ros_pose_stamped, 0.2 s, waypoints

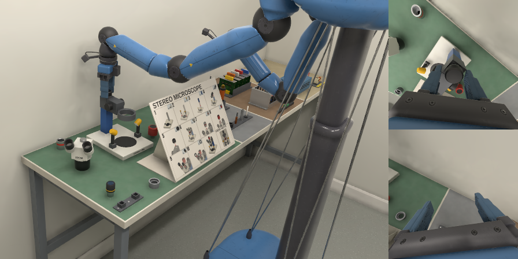R 578 -125 279, 75 14 -64, 47 -80 38, 94. L 678 310 202, 0 0 -100, 44 -90 0, 51. Base. Camera -456 1371 857, 49 -74 -46, -80 -59 11
right_pose: {position: {x: 0.5782, y: -0.1246, z: 0.2789}, orientation: {x: 0.851, y: 0.311, z: 0.417, w: 0.069}}
right_gripper: {position: 0.0940}
left_pose: {position: {x: 0.6785, y: 0.3103, z: 0.2022}, orientation: {x: -0.974, y: -0.226, z: 0.000, w: 0.002}}
left_gripper: {position: 0.0512}
base: {forward: 0.0000, left: 0.0000, turn_left: 0.000}

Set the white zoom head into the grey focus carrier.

right_pose: {position: {x: 0.5780, y: -0.1245, z: 0.2790}, orientation: {x: 0.851, y: 0.311, z: 0.417, w: 0.069}}
left_pose: {position: {x: 0.6768, y: 0.3132, z: 0.2292}, orientation: {x: -0.963, y: -0.270, z: 0.002, w: -0.002}}
base: {forward: 0.0001, left: 0.0000, turn_left: 0.000}
